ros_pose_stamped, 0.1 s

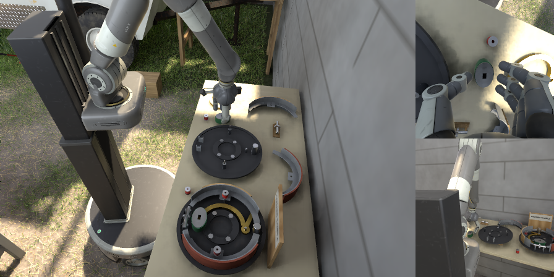R 497 50 48, -1 14 -99, -1 99 14, 54, tips 0 -40 176, 30 38 178, 0 38 178, -30 38 178. Base. Camera 367 -839 827, 5 69 -73, 100 -7 0
pose: {position: {x: 0.4975, y: 0.0501, z: 0.0480}, orientation: {x: 0.003, y: -0.998, z: -0.069, w: 0.002}}
gripper: {position: 0.0539}
thumb: {thumb_x: 0.0000, thumb_y: -0.0395, thumb_z: 0.1759}
index: {index_x: 0.0303, index_y: 0.0376, index_z: 0.1776}
middle: {middle_x: 0.0000, middle_y: 0.0376, middle_z: 0.1776}
ring: {ring_x: -0.0303, ring_y: 0.0376, ring_z: 0.1776}
base: {forward: 0.0000, left: 0.0000, turn_left: 0.000}

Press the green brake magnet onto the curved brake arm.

pose: {position: {x: 0.4978, y: 0.0501, z: 0.0370}, orientation: {x: 0.003, y: -0.998, z: -0.069, w: 0.001}}
gripper: {position: 0.0544}
thumb: {thumb_x: 0.0000, thumb_y: -0.0400, thumb_z: 0.1760}
index: {index_x: 0.0303, index_y: 0.0380, index_z: 0.1777}
middle: {middle_x: 0.0000, middle_y: 0.0380, middle_z: 0.1777}
ring: {ring_x: -0.0303, ring_y: 0.0380, ring_z: 0.1777}
base: {forward: -0.0001, left: 0.0000, turn_left: 0.000}
